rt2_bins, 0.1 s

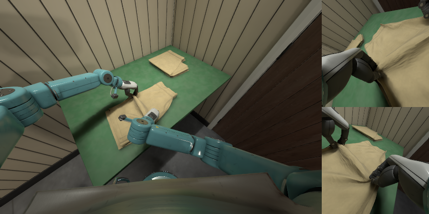R 429 39 42, 27 21 -94, 73 -68 6, 0, tips 10 43 123, 21 49 125, 4 64 123. L 602 138 40, 5 3 -100, -55 84 0, 2, tips 16 -36 124, 19 -54 125, 3 -51 125. Base. Head -4 54. Camera 141 -5 551, 58 -4 -81, -7 -100 0

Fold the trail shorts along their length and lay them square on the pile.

0 128 128 131 128 128 128 255 128 128 128 128 128 128 128 128 128 127 128 131 128 128 128 255 128 128 128 128 128 128 128 129 128 128 128 128 128 128
